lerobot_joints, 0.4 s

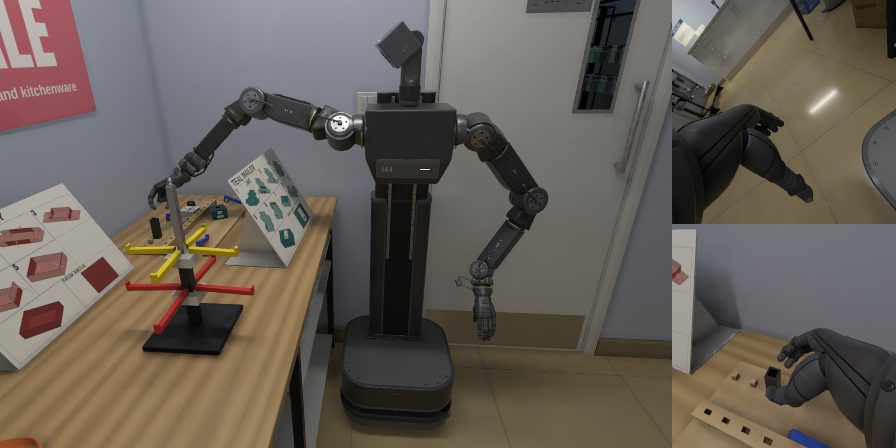R joints 39 116 -110 69 -117 -22 -59, 143 -820 916, 62 1 -79, 1 -100 0, 35, tips 13 15 104, 20 63 105, 5 63 105, -8 34 56, -18 33 50. L joints -14 46 -67 82 -59 -39 123, 170 268 491, 0 0 -100, -100 0 0, 81, tips 13 10 103, 18 -89 104, 3 -90 105, -11 -90 102, -24 -88 86. Torso joints 692. Base. Camera 1354 -103 1386, -91 -9 -39, -9 100 -2
{"right_j1.pos": 39.3, "right_j2.pos": 116.1, "right_j3.pos": -110.5, "right_j4.pos": 68.9, "right_j5.pos": -116.6, "right_j6.pos": -21.8, "right_j7.pos": -58.9, "right_grip.pos": 44, "right_thumb_x.pos": 12.8, "right_thumb_y.pos": 15.4, "right_thumb_z.pos": 104.3, "right_index_x.pos": 20.3, "right_index_y.pos": 63.4, "right_index_z.pos": 104.9, "right_middle_x.pos": 4.8, "right_middle_y.pos": 63.1, "right_middle_z.pos": 104.8, "right_ring_x.pos": -8.4, "right_ring_y.pos": 33.6, "right_ring_z.pos": 55.9, "right_little_x.pos": -18.2, "right_little_y.pos": 32.7, "right_little_z.pos": 49.8, "left_j1.pos": -14.2, "left_j2.pos": 46.2, "left_j3.pos": -67.1, "left_j4.pos": 82.1, "left_j5.pos": -58.5, "left_j6.pos": -39.3, "left_j7.pos": 123.0, "left_grip.pos": 100, "left_thumb_x.pos": 12.6, "left_thumb_y.pos": 10.4, "left_thumb_z.pos": 103.3, "left_index_x.pos": 17.7, "left_index_y.pos": -89.0, "left_index_z.pos": 104.3, "left_middle_x.pos": 3.4, "left_middle_y.pos": -89.5, "left_middle_z.pos": 105.3, "left_ring_x.pos": -10.6, "left_ring_y.pos": -90.1, "left_ring_z.pos": 102.1, "left_little_x.pos": -23.7, "left_little_y.pos": -87.9, "left_little_z.pos": 85.7, "t1.pos": 691.9, "forward.pos": 0.0, "left.pos": 0.0, "turn_left.pos": 0.0}

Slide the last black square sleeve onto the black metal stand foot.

{"right_j1.pos": 40.1, "right_j2.pos": 108.2, "right_j3.pos": -113.7, "right_j4.pos": 60.0, "right_j5.pos": -114.7, "right_j6.pos": -23.5, "right_j7.pos": -57.2, "right_grip.pos": 44, "right_thumb_x.pos": 12.9, "right_thumb_y.pos": 15.2, "right_thumb_z.pos": 104.4, "right_index_x.pos": 20.3, "right_index_y.pos": 63.5, "right_index_z.pos": 104.8, "right_middle_x.pos": 4.8, "right_middle_y.pos": 63.2, "right_middle_z.pos": 104.8, "right_ring_x.pos": -8.3, "right_ring_y.pos": 33.7, "right_ring_z.pos": 55.7, "right_little_x.pos": -18.0, "right_little_y.pos": 32.7, "right_little_z.pos": 49.6, "left_j1.pos": -14.2, "left_j2.pos": 46.2, "left_j3.pos": -67.1, "left_j4.pos": 82.1, "left_j5.pos": -58.6, "left_j6.pos": -39.3, "left_j7.pos": 123.1, "left_grip.pos": 100, "left_thumb_x.pos": 12.6, "left_thumb_y.pos": 10.3, "left_thumb_z.pos": 103.3, "left_index_x.pos": 17.8, "left_index_y.pos": -89.0, "left_index_z.pos": 104.3, "left_middle_x.pos": 3.4, "left_middle_y.pos": -89.5, "left_middle_z.pos": 105.3, "left_ring_x.pos": -10.6, "left_ring_y.pos": -90.1, "left_ring_z.pos": 102.1, "left_little_x.pos": -23.7, "left_little_y.pos": -87.8, "left_little_z.pos": 85.8, "t1.pos": 691.9, "forward.pos": 0.0, "left.pos": 0.0, "turn_left.pos": 0.0}
